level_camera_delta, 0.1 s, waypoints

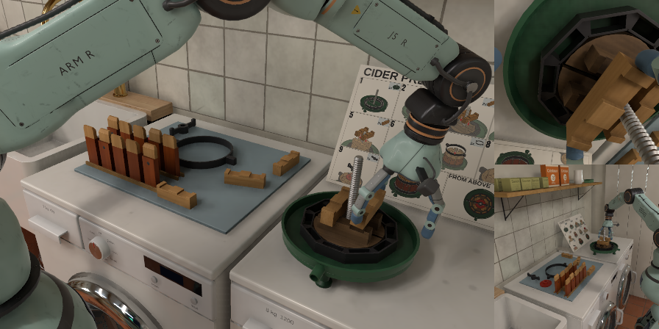R 244 401 607, -17 98 11, -81 -21 55, 116, tips 0 -74 147, 55 29 149, -55 29 149. Base. Camera 523, 1 46 89, 100 -1 0

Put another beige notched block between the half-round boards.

R499501500500500500485i492499501m507498501 B500500500
